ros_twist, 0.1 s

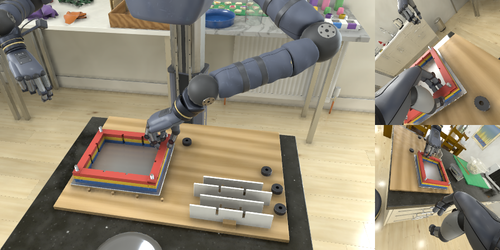R 441 -247 145, 0 1 -100, 42 91 1, 28, tips 14 25 124, 24 68 126, 7 68 125, -10 40 66, -22 39 59. L 436 147 68, 4 -2 -100, -17 98 -3, 14, tips 15 -33 124, 24 -62 125, 5 -62 125, -10 -42 57, -21 -38 54. Base. Camera 994 454 635, -72 -30 -62, -37 93 -2

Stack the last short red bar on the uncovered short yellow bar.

right_twist: {linear: {x: 0.000, y: 0.000, z: 0.000}, angular: {x: 0.00, y: 0.00, z: 0.00}}
right_gripper: {position: 0.028}
right_thumb: {thumb_x: 0.000, thumb_y: 0.000, thumb_z: 0.000}
right_index: {index_x: 0.000, index_y: 0.000, index_z: 0.000}
right_middle: {middle_x: 0.000, middle_y: 0.000, middle_z: 0.000}
right_ring: {ring_x: 0.000, ring_y: 0.000, ring_z: 0.000}
right_little: {little_x: 0.000, little_y: 0.000, little_z: 0.000}
left_twist: {linear: {x: -0.002, y: 0.000, z: -0.007}, angular: {x: 0.00, y: 0.00, z: 0.00}}
left_gripper: {position: 0.000}
left_thumb: {thumb_x: 0.000, thumb_y: 0.000, thumb_z: 0.000}
left_index: {index_x: 0.000, index_y: 0.000, index_z: 0.000}
left_middle: {middle_x: 0.000, middle_y: 0.000, middle_z: 0.000}
left_ring: {ring_x: 0.000, ring_y: 0.000, ring_z: 0.000}
left_little: {little_x: 0.000, little_y: 0.000, little_z: 0.000}
cmd_vel: {linear: {x: 0.000, y: 0.000}, angular: {z: 0.00}}
